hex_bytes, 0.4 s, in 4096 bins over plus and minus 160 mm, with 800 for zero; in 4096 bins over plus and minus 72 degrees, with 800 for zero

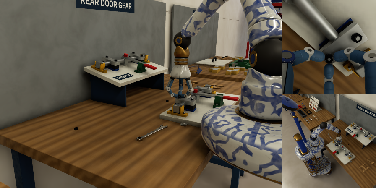R 175 304 1060, 0 100 0, -24 0 -97, 19, tips 0 -18 133, 16 9 132, -15 8 133. Base. Camera 376, 0 26 96, 100 0 0

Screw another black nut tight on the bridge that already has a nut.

7FC80F8037FC8012FBDD5800800800800800800800800800800800800
